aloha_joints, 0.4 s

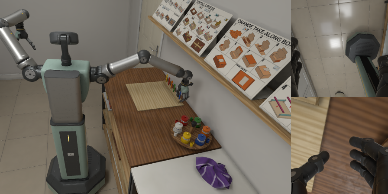R joints 14 129 -108 61 21 64 -112, 11 -871 162, 15 -4 -99, -86 -50 -11, 34, tips 0 -26 145, 23 25 146, 0 25 146, -23 25 146. L joints -18 147 21 87 -84 53 -159, 490 413 319, 0 0 -100, 0 -100 0, 126, tips 0 76 145, 23 -74 147, 0 -74 147, -23 -74 147. Torso joints 684. Base. Camera -1278 -278 1104, 79 -18 -58, -14 -98 12
[-0.317, 2.564, 0.369, 1.525, -1.460, 0.928, -2.771, 1.00, 0.000, 0.076, 0.145, 0.023, -0.074, 0.147, 0.000, -0.074, 0.147, -0.023, -0.074, 0.147, 0.250, 2.251, -1.886, 1.069, 0.366, 1.120, -1.961, 0.27, 0.000, -0.026, 0.145, 0.023, 0.025, 0.146, 0.000, 0.025, 0.146, -0.023, 0.025, 0.146, 0.684, 0.000, 0.000, 0.000]

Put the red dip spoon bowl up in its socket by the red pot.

[-0.316, 2.564, 0.369, 1.525, -1.460, 0.928, -2.772, 1.00, 0.000, 0.076, 0.145, 0.023, -0.074, 0.147, 0.000, -0.074, 0.147, -0.023, -0.074, 0.147, 0.225, 2.256, -1.740, 1.098, 0.224, 1.118, -1.699, 0.27, 0.000, -0.027, 0.145, 0.023, 0.025, 0.146, 0.000, 0.025, 0.146, -0.023, 0.025, 0.146, 0.684, 0.000, 0.000, 0.000]
